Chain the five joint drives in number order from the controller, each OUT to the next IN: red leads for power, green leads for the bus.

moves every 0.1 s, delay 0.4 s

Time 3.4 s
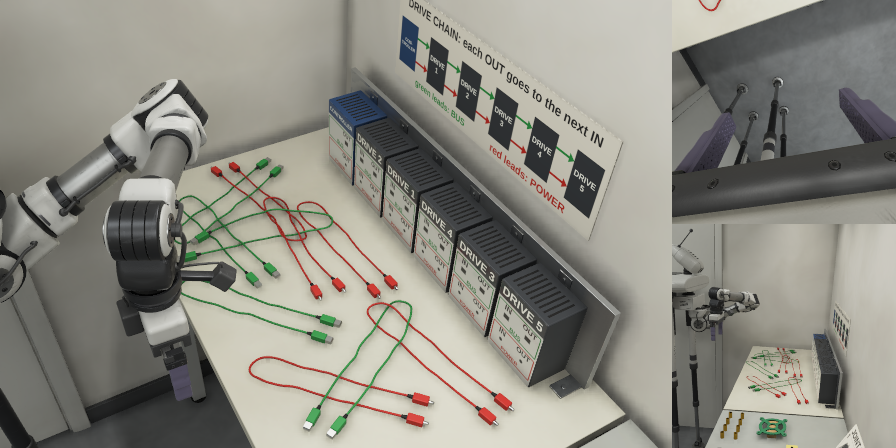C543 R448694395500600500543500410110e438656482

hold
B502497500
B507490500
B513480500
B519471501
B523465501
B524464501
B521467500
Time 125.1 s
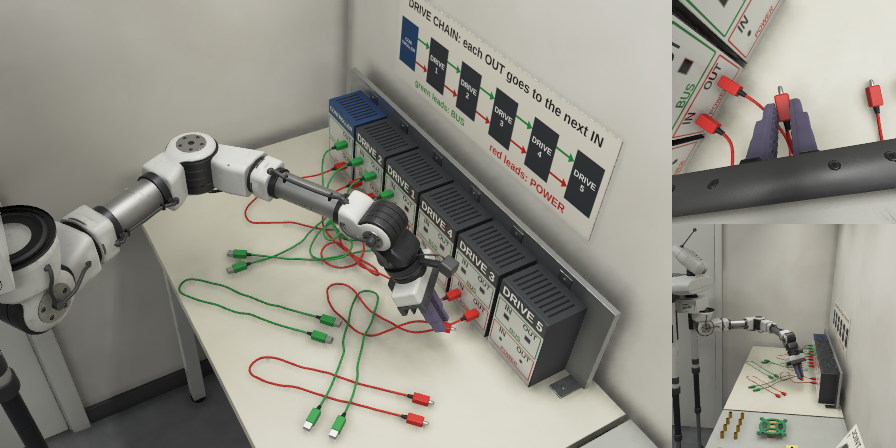C543 R547747457548587487473500404014e438694503

R481503551500474501500e480496508
R484504547500476500500e485501506
R493505540500481500500e495501502
R504509530500487500500e503503499
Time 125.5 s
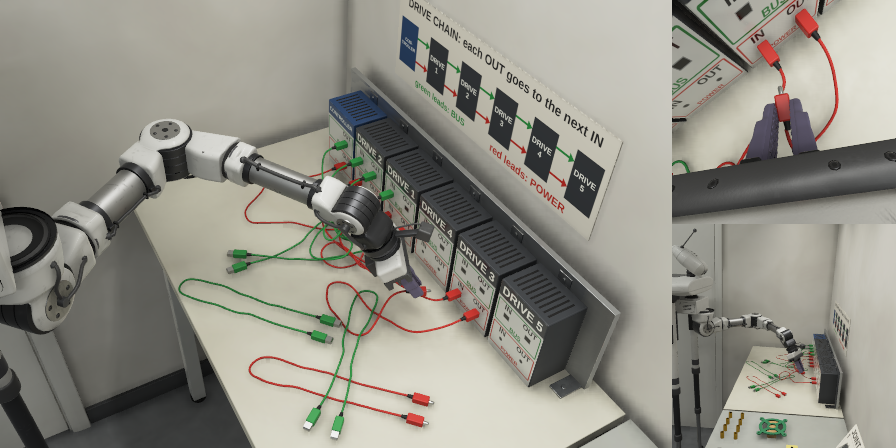C543 R538747478550586505511500401014e426692509

R512511520
R515509513500498500500
R511507507
R506503503
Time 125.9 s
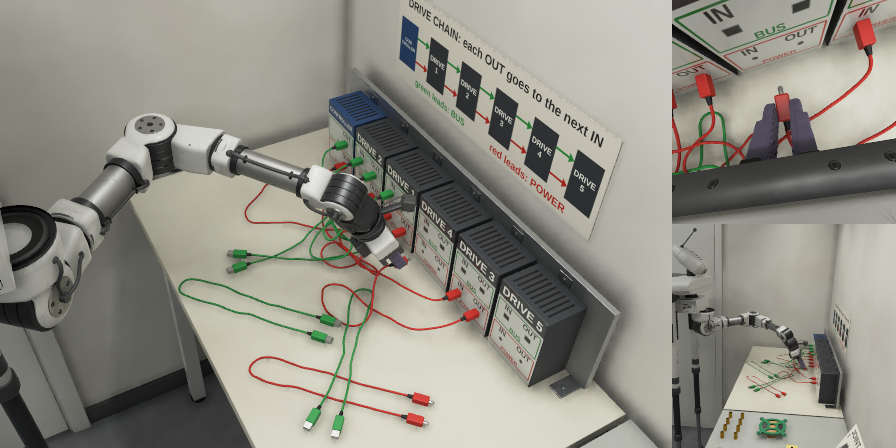C543 R532748495546586520540500408014e420691511

hold
hold
hold
R503500500501500501500
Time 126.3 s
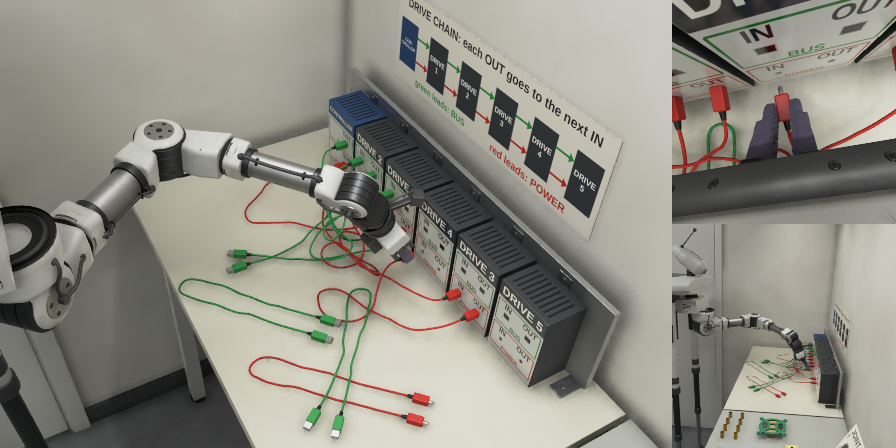C543 R536752503544587523547500412014e424693510

R506500501
R507500502
R507500503
R506500503
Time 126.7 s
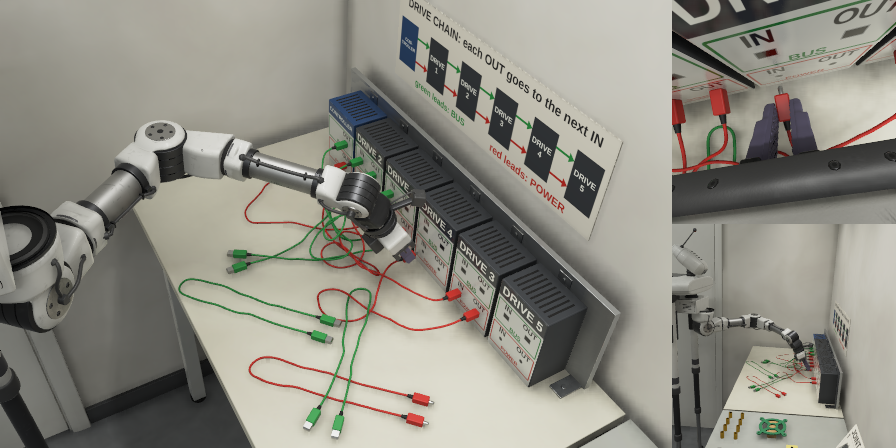C543 R537753503544587524547500412014e424694510

R506500503
R508501503500500500500
R509501504
R510501505
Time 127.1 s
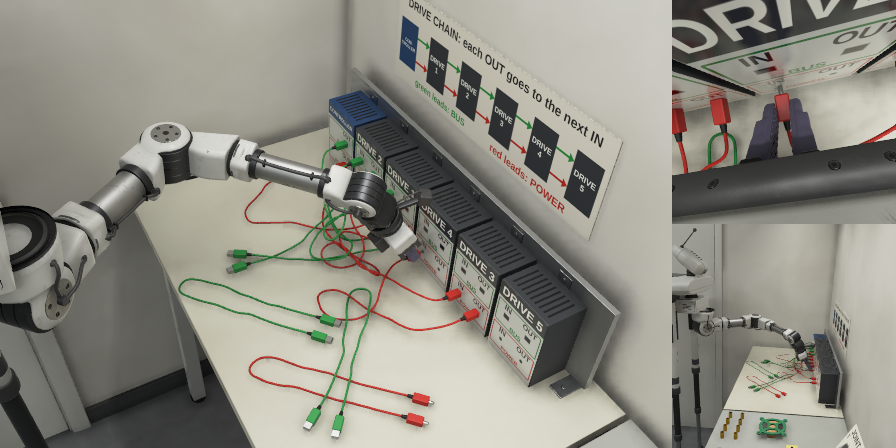C543 R540753504543587524548501412014e427694509

R511501505
R509501504
hold
hold
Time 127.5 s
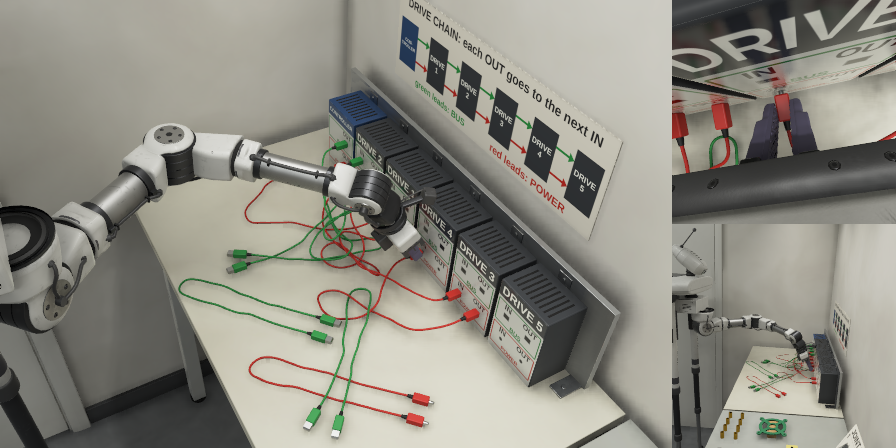C543 R541752505541588524548502412014e429694508

R503501501e499498501
R499500499e496496502
R498500499
hold
hold
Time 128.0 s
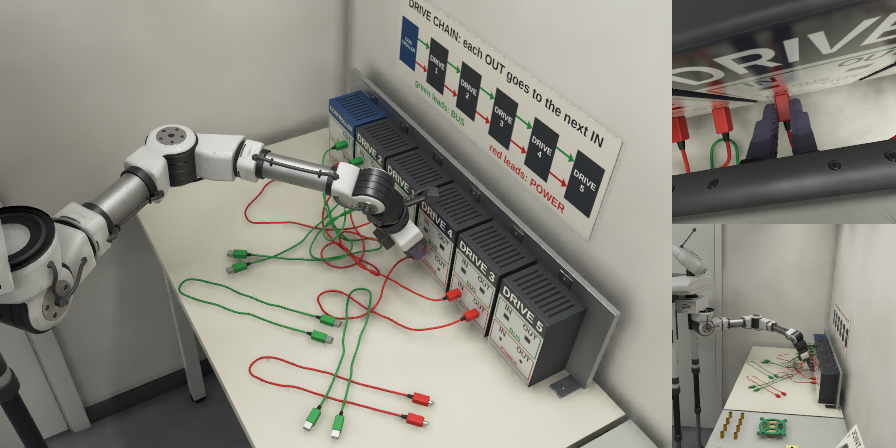C543 R542752505541588524548502412014e430694507

R500500499
R501500500500500501513
hold
R501500500500500500500
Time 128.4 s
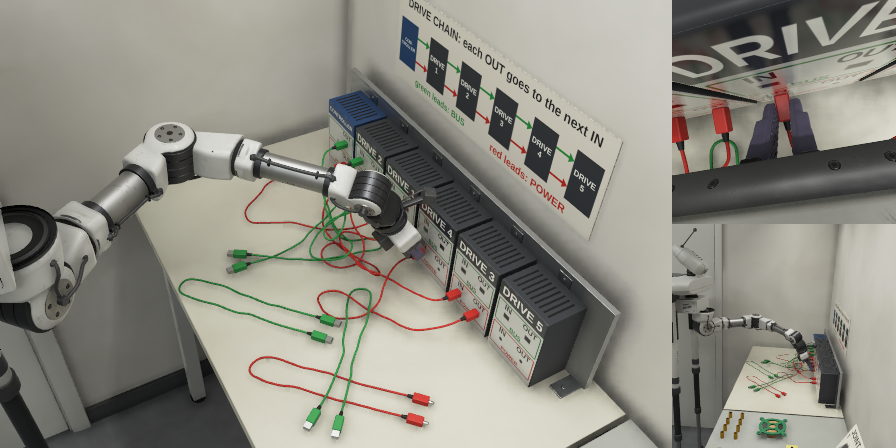C543 R542753505543587525547501412014e428693508

hold
R500500500
hold
hold
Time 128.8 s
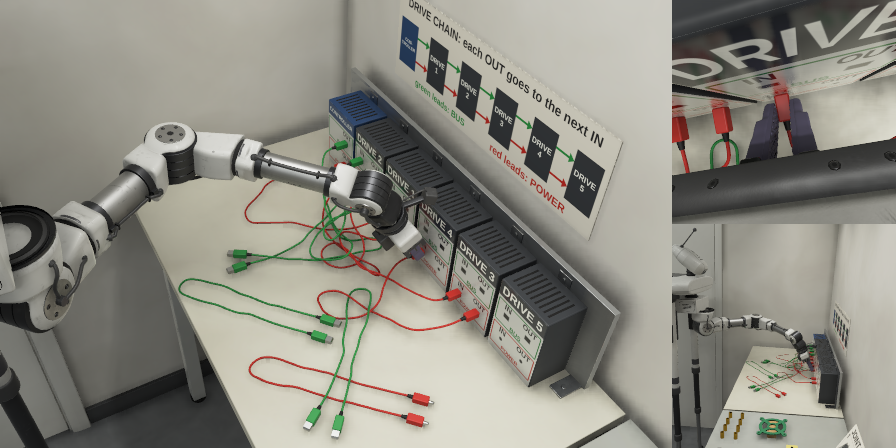C543 R542753505542587525548502412014e429693508

hold
R496494498
R491487494
R488482486500503500500
R487484475500506500500
R490489462500511500500e495493502
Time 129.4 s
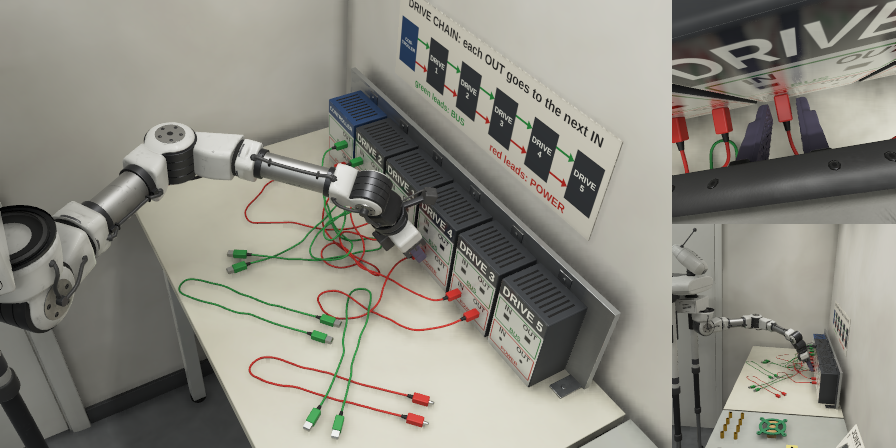C543 R542753505543587525548502412027e429693508

R493495452500514500517e497495501
R495499445499517500500e502498499
R495501442499518500500e507502497
R495501441500519500500e509502496
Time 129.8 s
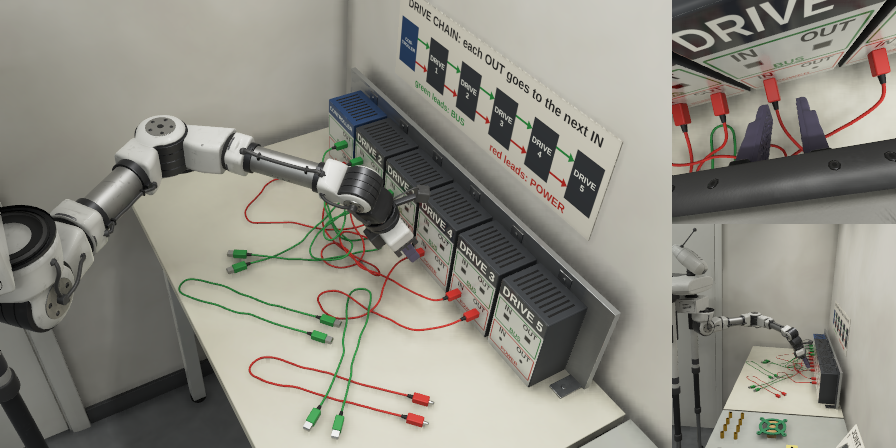C543 R537746498544587522543501410027e425691509

R495502441500519500500e511502495
R495502442500518500500e514502493
R496502442499518500500e516503492
R496503443499518500500e517502491
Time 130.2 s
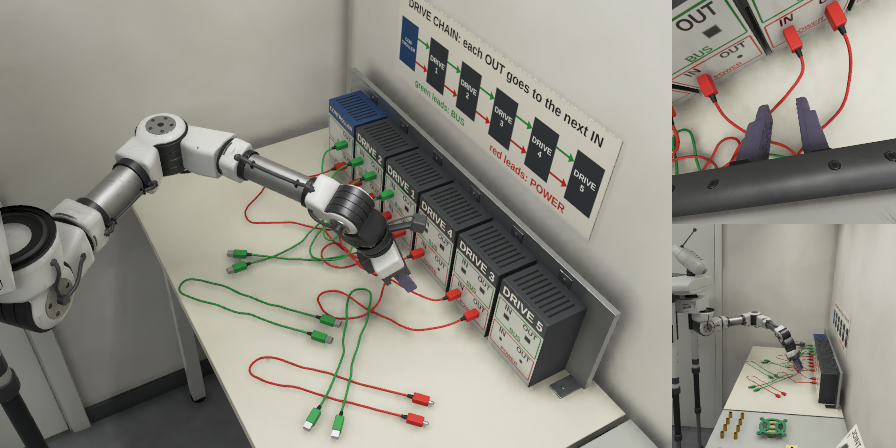C543 R535745479548587512524501403027e426689509

R496504444499518500500
R496510449500516500500
R497513454500514500500
R497514464499512500500e514508491
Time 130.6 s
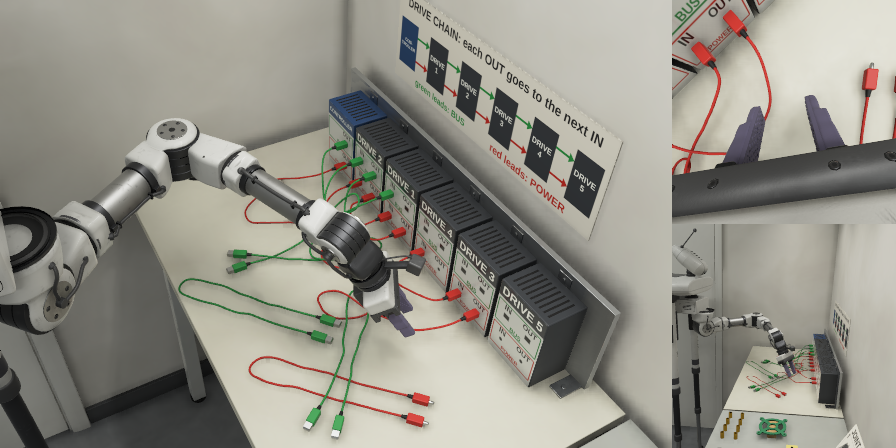C543 R534746453550587498495501400044e431690507

R497512473499509500500
R498507486
hold
R500500500500500500500
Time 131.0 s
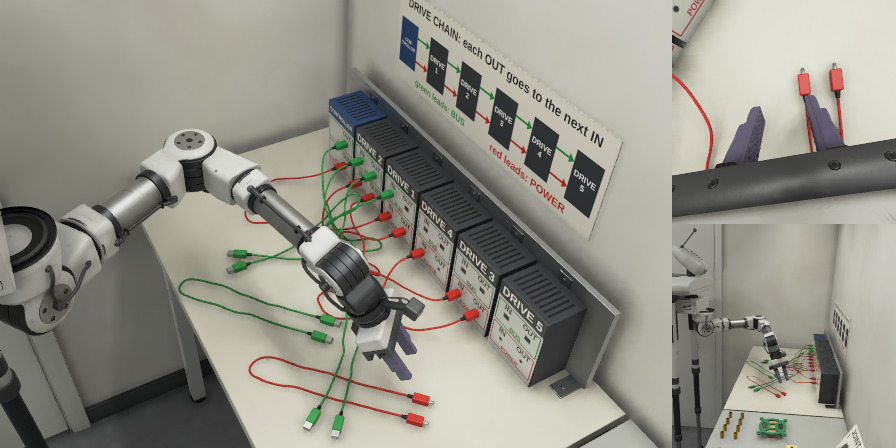C543 R533750433548587487474501404044e438693502

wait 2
R504504500500500500483
R508508499500501500500
R511512498
R511514498
